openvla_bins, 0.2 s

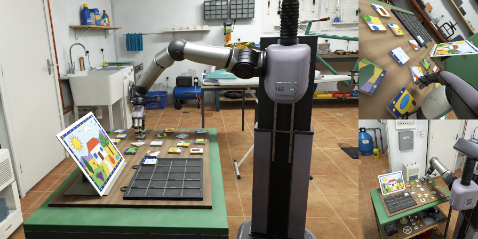R -175 51 1380, 4 96 27, -14 27 -95, 64, tips 13 1 105, 20 77 105, 5 77 105, -8 34 55. Base. Camera 1266, -4 -96 -27

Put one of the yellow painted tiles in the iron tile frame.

128 129 130 128 127 128 202 128 128 128 128 128 128 128 128 128 128 128 128 128 128 128
